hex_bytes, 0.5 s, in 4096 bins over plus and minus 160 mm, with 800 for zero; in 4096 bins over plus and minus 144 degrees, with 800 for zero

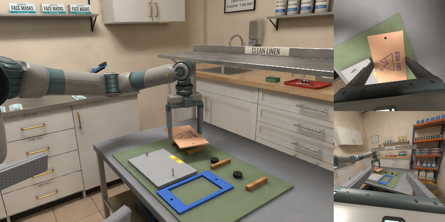R -113 169 252, 52 7 85, 83 21 -52, 128. L 60 399 967, 0 100 0, 96 0 28, 115. Base. Camera 479, -1 30 95, 100 4 0

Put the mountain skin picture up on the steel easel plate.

80080080080080080000060764C8068057FFA912D5800800800
